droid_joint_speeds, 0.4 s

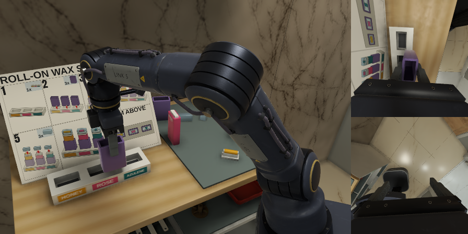R joints -6 11 -4 78 -19 92 2, 434 -296 257, 0 0 -100, 0 -100 0, 110. L joints -20 -28 -83 86 -36 78 -113, 41 631 127, 0 -1 -100, -74 -68 0, 36. Torso joints 462. Base. Camera -472 318 595, 81 23 -54, 29 -96 3

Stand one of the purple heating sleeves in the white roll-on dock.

[0.00, 0.00, 0.00, 0.00, 0.00, 0.00, 0.00, 0.00, -0.75, -0.33, -0.57, -0.91, -0.29, 0.37, -0.27, 0.99, 0.000, 0.000, 0.000, 0.000]
